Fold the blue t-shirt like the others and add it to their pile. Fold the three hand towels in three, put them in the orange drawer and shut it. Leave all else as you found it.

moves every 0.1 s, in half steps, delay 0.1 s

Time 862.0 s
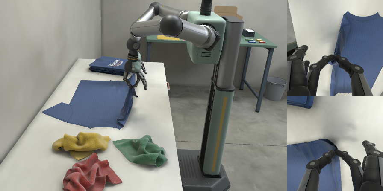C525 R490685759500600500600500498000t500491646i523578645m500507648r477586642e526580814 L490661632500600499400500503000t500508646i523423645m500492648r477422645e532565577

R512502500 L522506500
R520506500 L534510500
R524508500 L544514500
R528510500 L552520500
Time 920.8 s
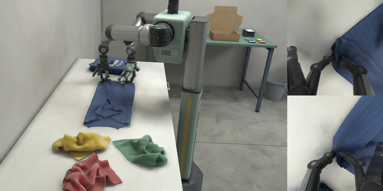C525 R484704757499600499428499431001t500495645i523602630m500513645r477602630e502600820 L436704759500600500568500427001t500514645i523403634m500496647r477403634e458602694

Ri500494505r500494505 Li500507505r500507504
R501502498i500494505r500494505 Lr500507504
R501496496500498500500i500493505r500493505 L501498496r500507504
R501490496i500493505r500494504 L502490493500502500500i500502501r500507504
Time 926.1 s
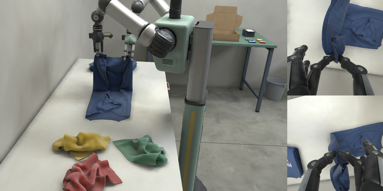C525 R485641704500600500487500401000t500495645i523578645m500512644r477577645e512549773 L433641705501600500508500400001t500514645i523422645m500496647r477422645e457553638

B491535501
B494524501
B497511500
hold
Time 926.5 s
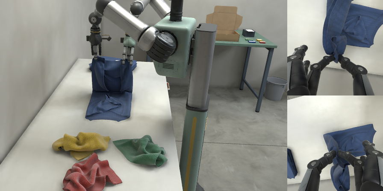C525 R484641689500600500487500401000t500495645i523578645m500512644r477577645e512549756 L432641690501600501508500400001t500514645i523422645m500496647r477422645e456553621

hold
hold
hold
hold
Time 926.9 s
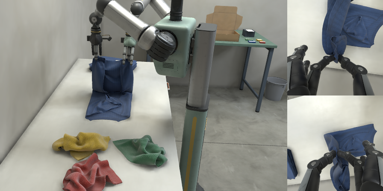C525 R484641691500600499487499401000t500495645i523578645m500512644r477577645e512549756 L433641692501600500508500400001t500514645i523422645m500496647r477422645e456553621

hold
hold
hold
hold
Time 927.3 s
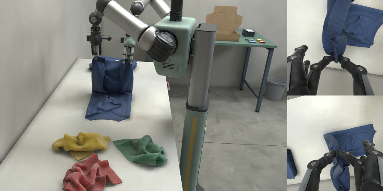C525 R484641690500600500487500401000t500495645i523578645m500512644r477577645e512549755 L432641691501600500508500400001t500514645i523422645m500496647r477422645e456553621

hold
hold
hold
hold
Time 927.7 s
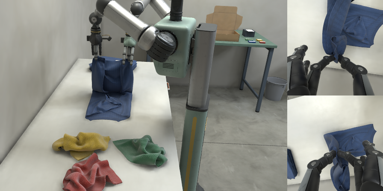C525 R484641690500600500487500401000t500495645i523578645m500512644r477577645e512549756 L433641692501600500508500400001t500514645i523422645m500496647r477422645e456553621

hold
hold
hold
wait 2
R502502491500498500500 L502502491500502500500
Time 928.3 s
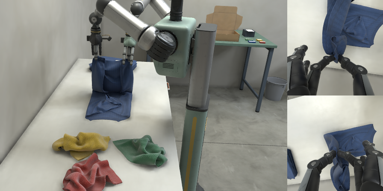C525 R484641690500600499487499401000t500495645i523578645m500512644r477577645e512549756 L433641692501600500508500400001t500514645i523422645m500496647r477422645e456553621

R502508485500496500500 L500508485500504500500
R502516479500492500500 L498514480500508500500
R503520472500490500500 L499520473500510500500
R503526468500488500500 L499526467500512500500
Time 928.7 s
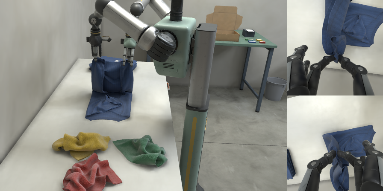C525 R484644687500600499491499400000t500495645i523578645m500512644r477577645e507550753 L432643689501600500504500400001t500514645i523422645m500496647r477422645e454554617

R502530462501486502500 L497530461500514500500
R503534460501486502500 L497534459501516502500
R503534458500486500500 L499536459501516502500
R503536458500484500500 L499536459500516500500
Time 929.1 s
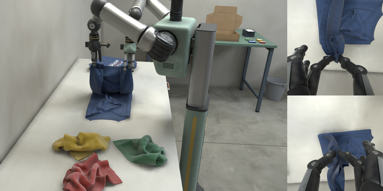C525 R484651679500600500501500400000t500495645i523578645m500512644r477577645e497552745 L431651681500600500493500400001t500514645i523422645m500496647r477422645e449556610

R503536458500484500500 L499536459500516500500
R503536458500484500500e458514454 L498536457500516500500
R503536458501484502500 L499536459500516500500
R503536460501484502500 L501536458500516500500
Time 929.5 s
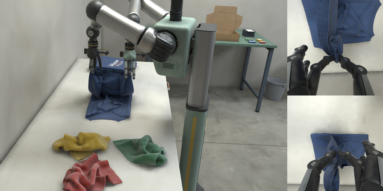C525 R484658672500600500512500401000t500495645i523578645m500512644r477577645e490555738 L430658674500600500483500402001t500514645i523422645m500496647r477422645e446558605

R503536460500484500500 L501536460500516500500e491508476
R501536460500484500500 L501536460500518500500
R501536460500484500500 L501536460500518500500
R502538462500484500500 L501536460500516500500
